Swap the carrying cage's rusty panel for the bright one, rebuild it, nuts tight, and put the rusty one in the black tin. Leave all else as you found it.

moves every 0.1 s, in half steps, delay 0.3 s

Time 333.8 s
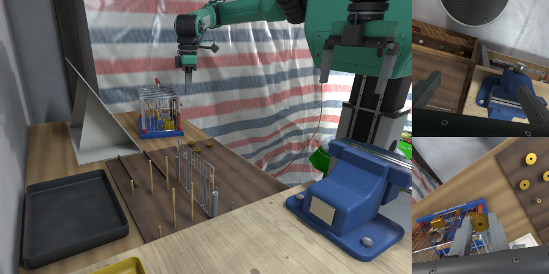C523 R485553478500600500511500401023e508485570 L578526390500600500559500420110e614482305

R547534411500520500500
R547540411500522500500
R544548414498522501500
R542556420498522501500
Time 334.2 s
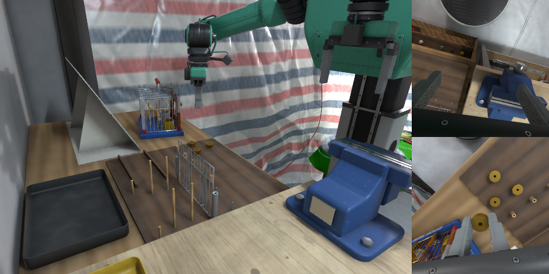C523 R495560458500600500496500400023e498503553 L578526390500600500559500420110e614482305

R537566432500524500500
R531576443500526500500
R521574463498522501500
R510562481498516501500
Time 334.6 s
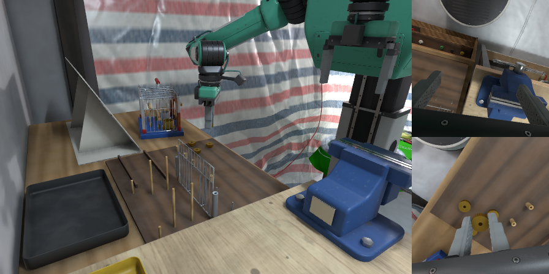C523 R504572440500600500479500402023e495520534 L578526390500600500559500420110e614482305

R505544496
R502528499
R501512502
R503502501
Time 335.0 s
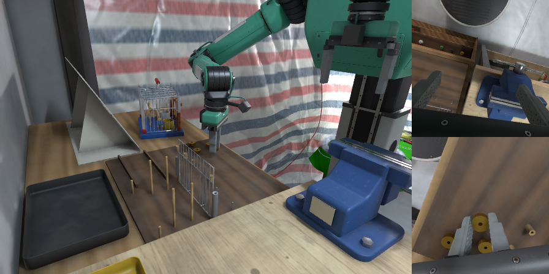C523 R508587432500600500464500407023e498531525 L578526390500600500559500420110e614482305

R503498501500502500500
hold
hold
hold
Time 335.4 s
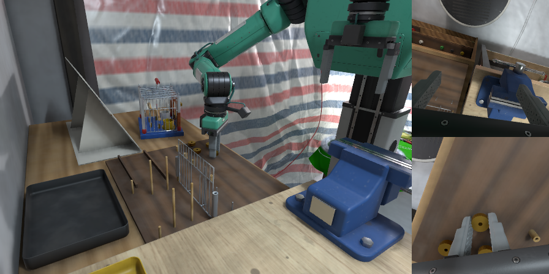C523 R508590432500600500464500407023e499532525 L578526390500600500559500420110e614482305

hold
hold
R500498500
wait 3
R503498501500500500511
hold
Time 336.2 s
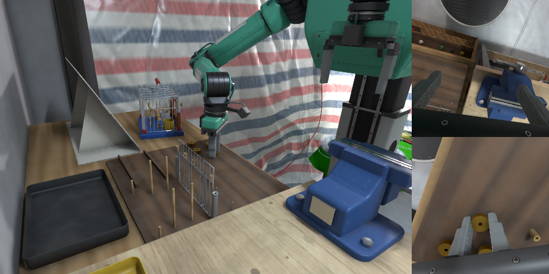C523 R508590432500600500464500407023e499532525 L578526390500600500559500420110e614482305

hold
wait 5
R498472505
R492444513500504500500
R480428526500510500500
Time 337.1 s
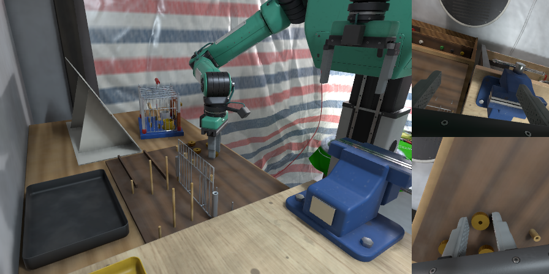C523 R508590432500600500464500407034e499532525 L578526390500600500559500420110e614482305

R468424541500516500506
R459426553500522500500
R455438558500524500500
R449444565501526502500
